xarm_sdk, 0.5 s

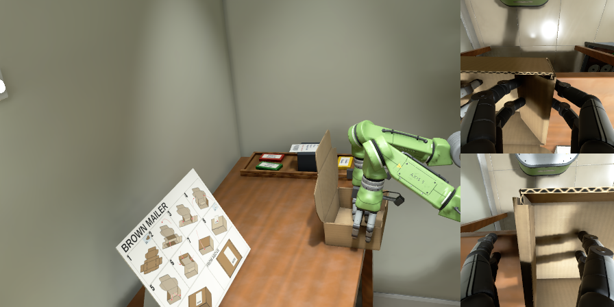R 538 -99 788, 1 1 -100, 3 100 1, 126, tips 18 -74 147, 18 74 146, -18 74 147, -18 -74 147. L 520 103 824, 18 -1 -98, 4 100 0, 45, tips 19 28 147, 18 -33 147, -18 -28 147, -18 28 146. Base. Camera 374 1415 1638, 34 -86 -38, -94 -32 -12
right.set_servo_cartesian([537.6, -98.9, 788.3, 179.2, 0.3, 178.4])
right.set_gripper_position(850)
right.move_thumb(18.4, -73.5, 147.3)
right.move_index(18.4, 74.4, 146.3)
right.move_middle(-18.4, 74.3, 146.6)
right.move_ring(-18.4, -73.7, 146.8)
left.set_servo_cartesian([520.3, 103.2, 823.8, -179.9, 10.2, 177.9])
left.set_gripper_position(306)
left.move_thumb(18.6, 27.9, 146.5)
left.move_index(18.4, -33.5, 146.8)
left.move_middle(-18.4, -27.9, 146.5)
left.move_ring(-18.4, 28.4, 146.4)
base.move(0.0, 0.0, 0.0)

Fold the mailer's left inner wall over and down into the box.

right.set_servo_cartesian([535.6, -99.9, 777.3, 180.1, -0.1, 178.0])
right.set_gripper_position(787)
right.move_thumb(18.3, -71.6, 147.1)
right.move_index(18.4, 69.7, 148.1)
right.move_middle(-18.4, 69.4, 148.5)
right.move_ring(-18.4, -72.3, 147.3)
left.set_servo_cartesian([521.2, 111.6, 802.6, -180.0, 10.2, 177.8])
left.set_gripper_position(193)
left.move_thumb(18.5, 21.6, 144.5)
left.move_index(18.4, -23.2, 144.8)
left.move_middle(-18.4, -18.2, 144.5)
left.move_ring(-18.4, 19.7, 144.4)
base.move(0.1, 0.0, 0.0)
